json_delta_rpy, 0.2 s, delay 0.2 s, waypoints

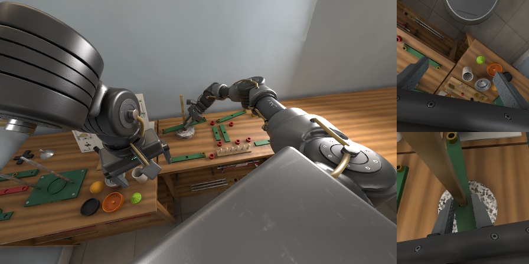R 652 -290 77, 13 70 -71, 99 -17 1, 30. L 317 -9 352, 0 0 -100, 0 100 0, 110. Camera 116 -42 691, 54 -35 -76, -54 -84 0

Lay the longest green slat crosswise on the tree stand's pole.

{"right": {"position": {"x": -20.9, "y": -3.1, "z": 0.5}, "rotation": {"roll": 0.0, "pitch": 0.6, "yaw": 0.4}, "grip": 0.16}, "left": {"position": {"x": -1.2, "y": 0.2, "z": 0.6}, "rotation": {"roll": 0.0, "pitch": -0.1, "yaw": 0.0}}}
